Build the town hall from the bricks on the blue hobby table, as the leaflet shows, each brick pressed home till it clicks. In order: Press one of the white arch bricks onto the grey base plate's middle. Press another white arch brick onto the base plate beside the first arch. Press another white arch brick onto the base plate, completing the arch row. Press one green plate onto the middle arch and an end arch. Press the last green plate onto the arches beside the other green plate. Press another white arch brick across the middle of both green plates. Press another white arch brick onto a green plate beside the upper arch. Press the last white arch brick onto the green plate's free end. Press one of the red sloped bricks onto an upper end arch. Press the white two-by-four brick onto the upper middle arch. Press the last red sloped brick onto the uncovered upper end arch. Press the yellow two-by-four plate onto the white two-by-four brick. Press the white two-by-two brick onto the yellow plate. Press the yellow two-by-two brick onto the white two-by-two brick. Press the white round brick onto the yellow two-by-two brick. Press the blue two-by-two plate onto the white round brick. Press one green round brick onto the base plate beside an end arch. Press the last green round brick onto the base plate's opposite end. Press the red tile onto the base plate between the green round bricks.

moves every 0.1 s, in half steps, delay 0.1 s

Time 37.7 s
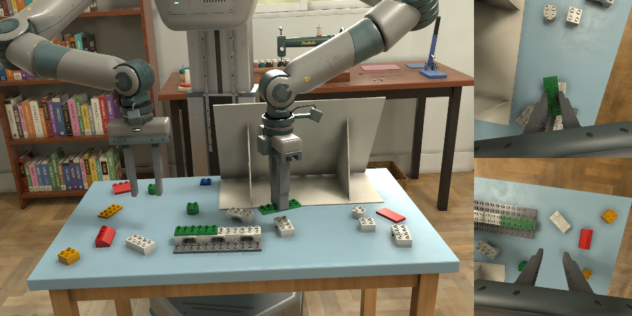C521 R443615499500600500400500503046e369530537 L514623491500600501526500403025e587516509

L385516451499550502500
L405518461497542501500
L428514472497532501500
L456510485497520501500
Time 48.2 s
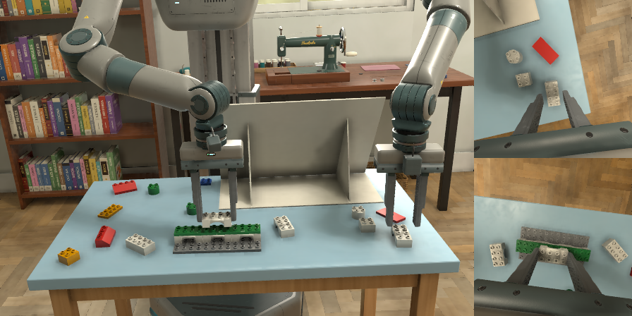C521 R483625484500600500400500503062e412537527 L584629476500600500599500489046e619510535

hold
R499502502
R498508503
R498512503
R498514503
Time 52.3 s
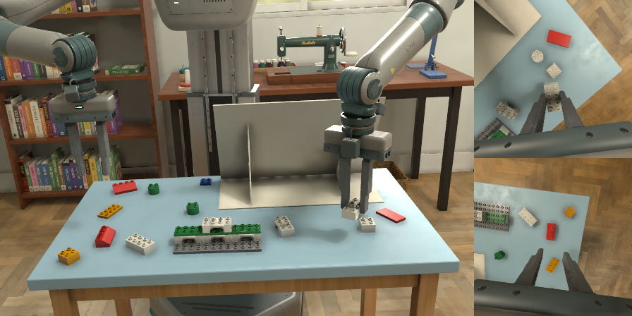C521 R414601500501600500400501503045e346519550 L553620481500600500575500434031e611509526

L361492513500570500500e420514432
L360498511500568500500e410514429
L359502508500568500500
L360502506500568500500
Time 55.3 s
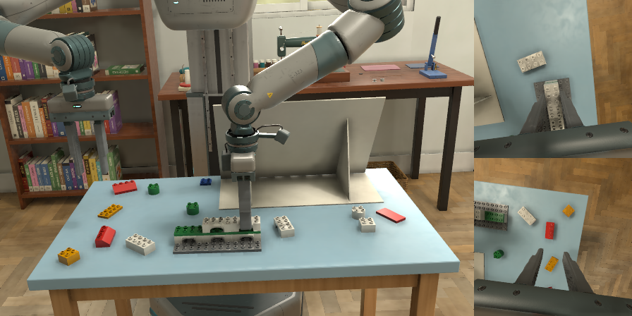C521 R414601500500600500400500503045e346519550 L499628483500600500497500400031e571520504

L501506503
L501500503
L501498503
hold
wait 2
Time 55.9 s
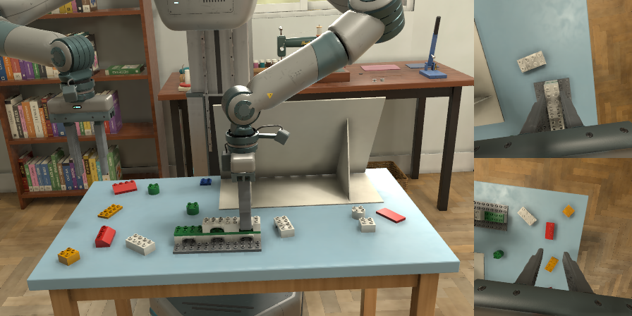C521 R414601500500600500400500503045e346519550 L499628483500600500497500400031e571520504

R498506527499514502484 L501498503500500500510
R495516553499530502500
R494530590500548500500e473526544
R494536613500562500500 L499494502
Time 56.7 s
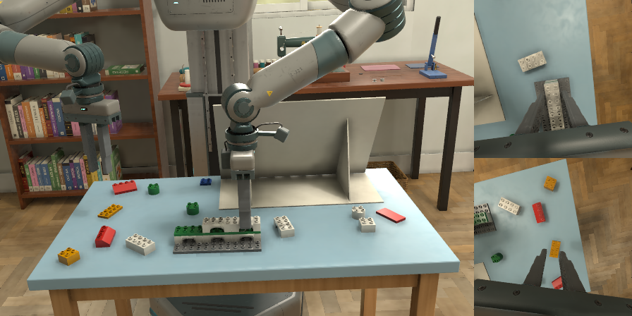C521 R412609524500600500412500547029e338529565 L499625483500600500497500400041e572518504

R504560636500576500500e484558584 L530466512500552500500
R504566631500576500500e488558584 L543470517500568500500
R506570625500574500500e493556585 L550474521500578500500
R504568617501568498500 L556484527500582500500
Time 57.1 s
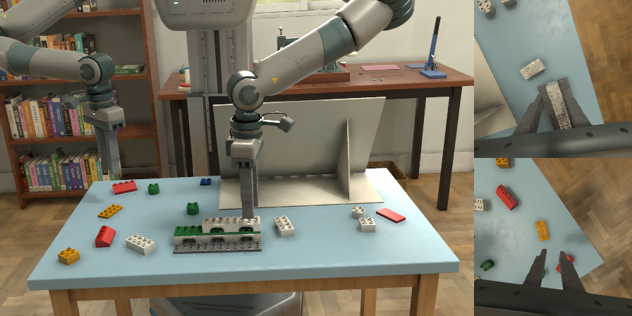C521 R413619545500600499438500578029e336538579 L504620485500600500469500405046e578511504

R504556596501550498500 L556496532500584500500
R504544575500530500500 L556510532500586500500
R502526546 L552522530500586500500
R502514524 L550532526500586500500
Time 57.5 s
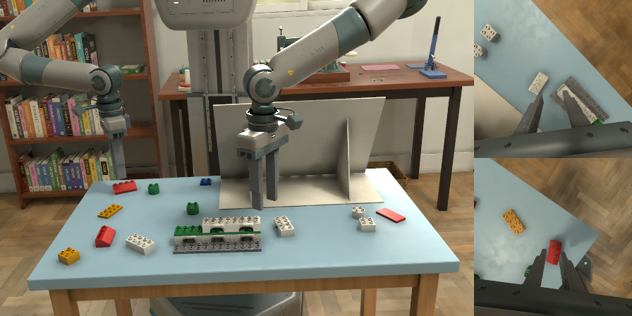C521 R413628560500600500461500592029e335544589 L512619489500600500430500428046e584508506

L546538521501582498500
L539540517500576500500
L528536512500564500500
L516530508500548500500e493502496
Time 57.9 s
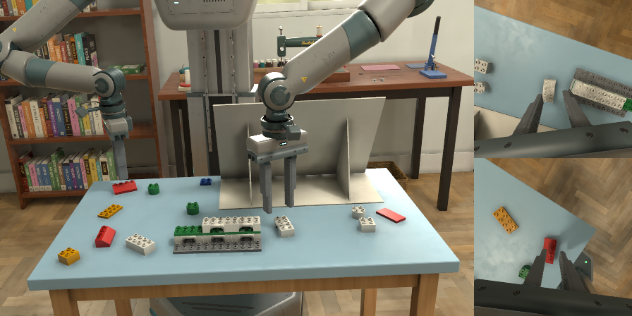C521 R414629561500600500462500592029e336544590 L519626492500600500406500465046e587509508

L507518504500530500500
hold
hold
hold
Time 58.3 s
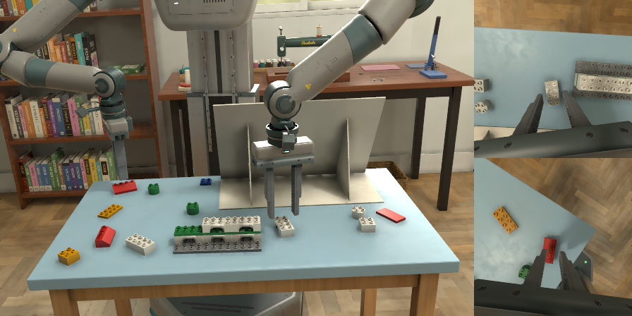C521 R413629561500600500462500592029e335545590 L521629492500600500402500482046e586508507

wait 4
R502500501
hold
hold
L502516501
L502532501
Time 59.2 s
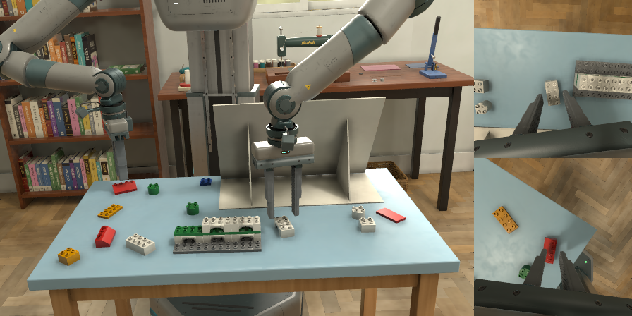C521 R414629561500600500462500592029e336545590 L521629492500600500402500482046e586509507

L502542501
L502538501
L500524500
hold
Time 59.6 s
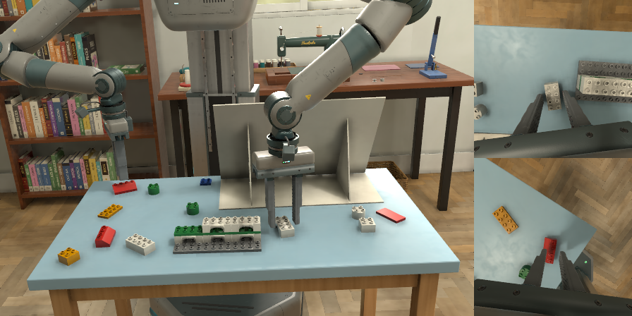C521 R414629561500600500462500592029e336545590 L521635492500600500402500482046e584513507

hold
L499500502500500500460
L501500503500500500460
L501500503500500500461
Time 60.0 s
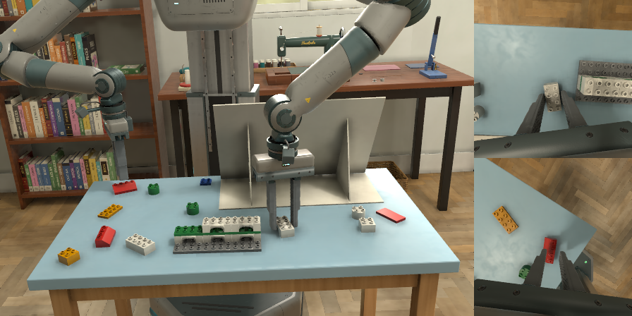C521 R414629561500600500462500592029e336545590 L521636492500600500402500482031e584513507

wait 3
L502498501
hold
L500496500
L498484503500496500500
L492468505498490499500
L482448510498476499500
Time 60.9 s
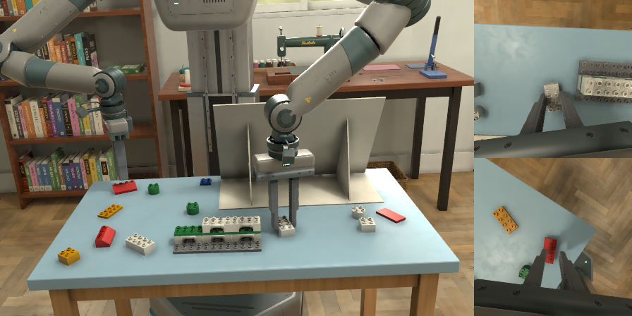C521 R414629561500600500462500592029e336545590 L521635492500600500402500481031e584512507

L468432513500462500500
L448420513500444500500
L429414508500432500500
L407422499500424500500e451486473
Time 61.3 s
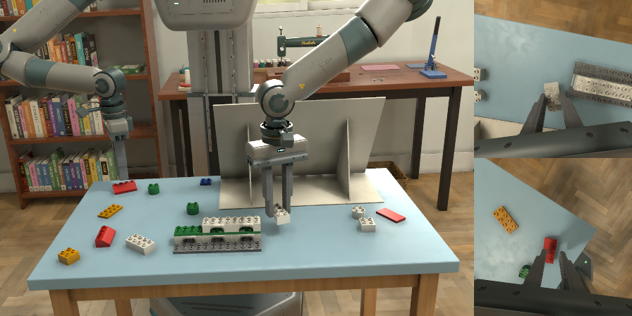C521 R414629561500600500462500592029e336545590 L515625494500600500408500460031e584509506

L391436490500422500500e425496466
L380460478500420500500e405510463
L372478471500418500500
L370498467500418500500
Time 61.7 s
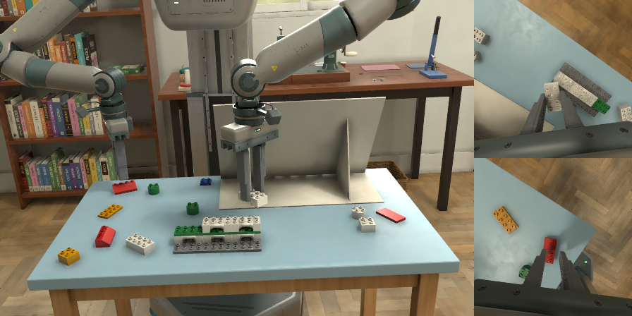C521 R414629561500600500462500592029e336545590 L499615492500600500433500426031e571510501

L370510467499418502500
L375520471499422502500
L385524477499426502500
L405524482499438502500e403538497
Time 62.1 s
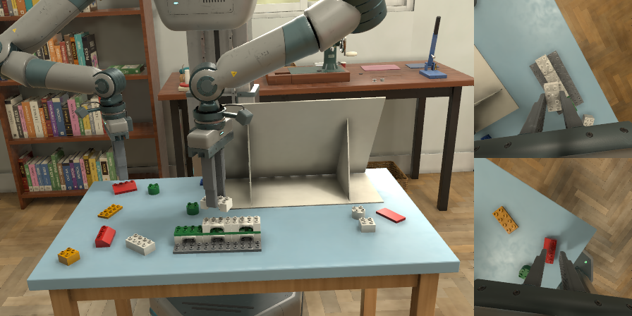C521 R414629561500600500462500592029e336545590 L478617487500600501471501404031e553517498

L428520487497452501500
L457512490
R502498501 L479504496499486502500
hold
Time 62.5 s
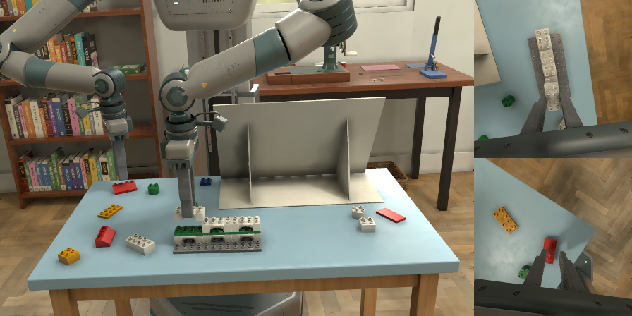C521 R413629561500600500462500592029e336545590 L467620484500600500496500400031e544520498

hold
hold
hold
hold
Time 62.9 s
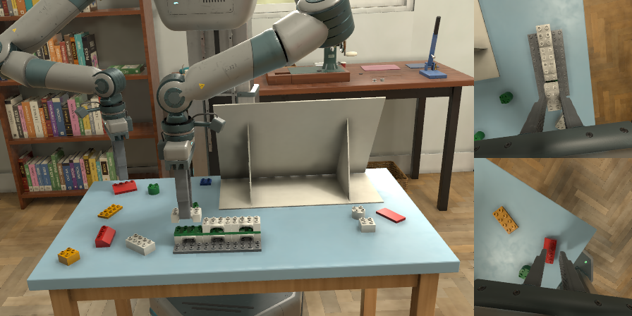C521 R413629561500600500462500592029e336545590 L466621484500600500497500400031e544520498

hold
L504498500
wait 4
L501508503
L501516503
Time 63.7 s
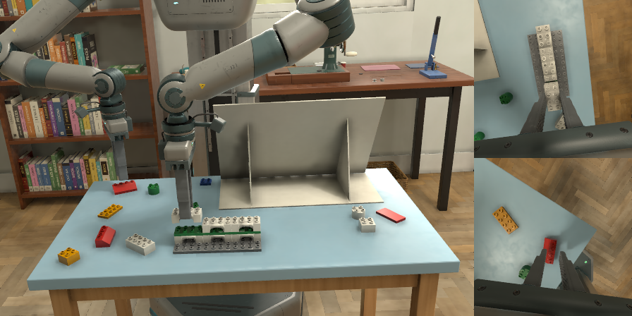C521 R413629561500600500462500592029e336545590 L467621484500600500497500400031e544520498

L501524503
L502524501
L502520501
L503518499
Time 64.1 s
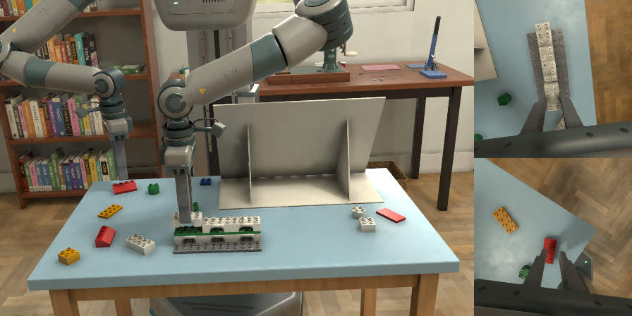C521 R413629561500600500462500592029e336545590 L467624484500600500497500400031e543523499

L503516502
L503514502
L503516502
L503522502
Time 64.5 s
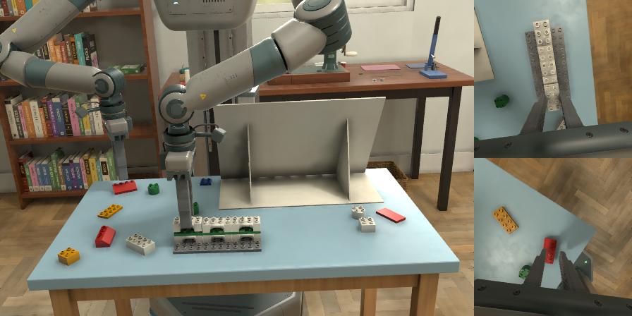C521 R414629561500600500462500592029e336545590 L467626484500600500497500400031e543524500

L503526502
L503530502
hold
hold
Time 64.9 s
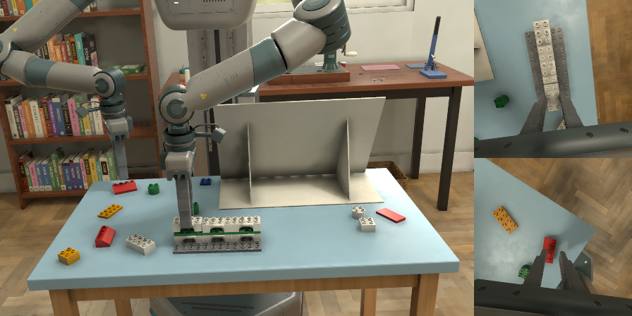C521 R414629562500600500462500592029e336545590 L467626484500600500497500400031e543524500

L503522502
L503516502
L503514502
hold
hold
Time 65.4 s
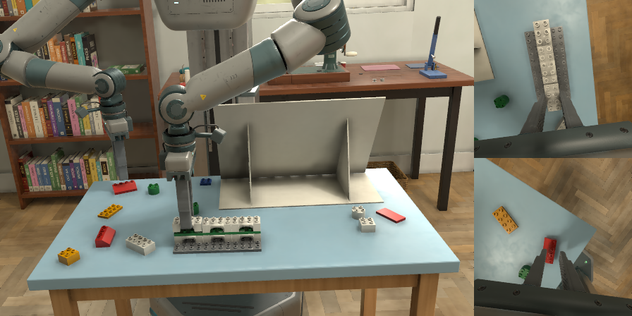C521 R414629561500600500462500592029e336545590 L467626484500600500497500400031e543524500

hold
L503502502
L503492502
L503490502
hold
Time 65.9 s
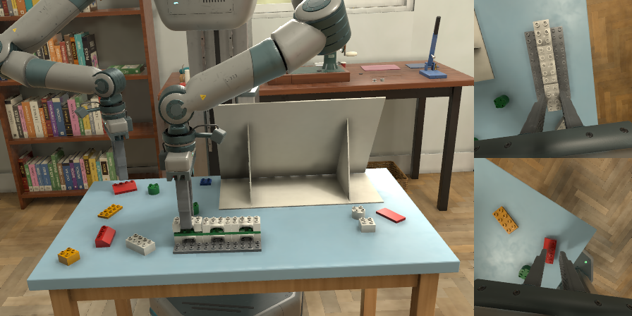C521 R413629561500600500462500592029e336545590 L467626484500600500497500400031e543524500

hold
hold
L503502502
L503510502
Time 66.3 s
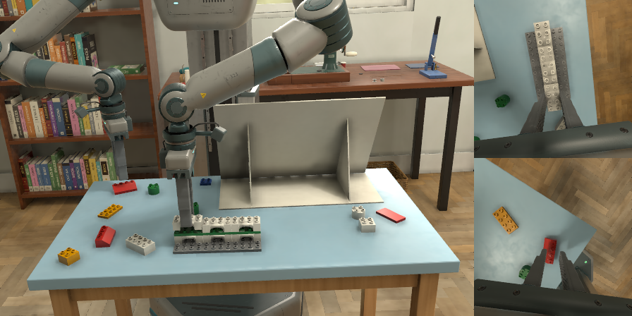C521 R413629561500600500462500592029e336545590 L467625484500600500497500400031e544524499

L503516502
L502518501
L502516501
L502518501
